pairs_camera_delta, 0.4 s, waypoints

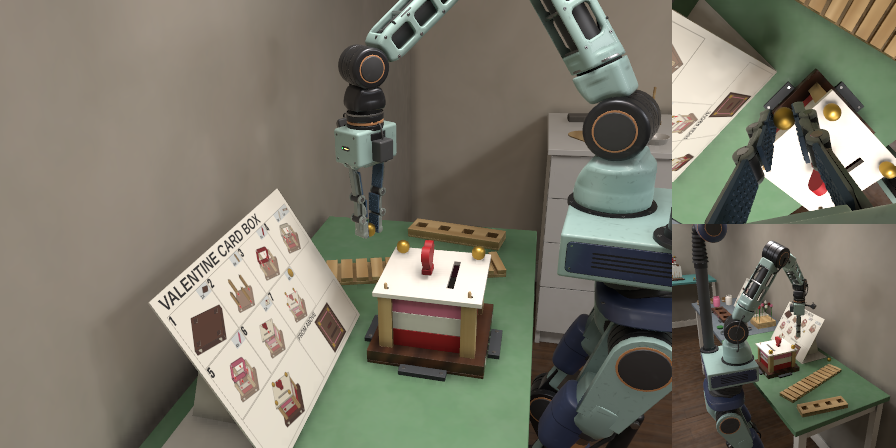R 60 -2 1081, 5 91 40, 74 -30 59, 22. Base. Camera 1464, -6 -91 -40

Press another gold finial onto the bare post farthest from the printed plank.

position x=+15 y=+35 z=-83 rotation rx=+0.1 ry=+0.3 rz=-0.6 grip=-22 | base forward=+0 left=+0 turn_left=+0.0
